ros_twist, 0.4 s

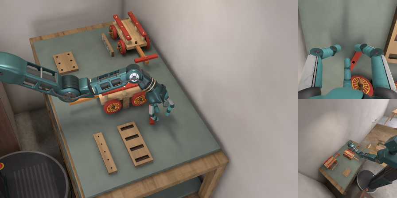R 704 -180 870, 18 -23 -96, -88 40 -26, 40, tips 0 -28 152, 25 14 152, -25 14 152. Base. Camera 235 -985 2040, 29 58 -76, 92 -37 7

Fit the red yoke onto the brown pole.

twist: {linear: {x: -0.013, y: 0.037, z: 0.006}, angular: {x: 0.63, y: 0.02, z: -0.26}}
gripper: {position: 0.027}
thumb: {thumb_x: 0.000, thumb_y: 0.009, thumb_z: -0.002}
index: {index_x: -0.017, index_y: -0.012, index_z: -0.006}
middle: {middle_x: 0.012, middle_y: -0.006, middle_z: -0.006}
cmd_vel: {linear: {x: 0.000, y: 0.000}, angular: {z: 0.000}}
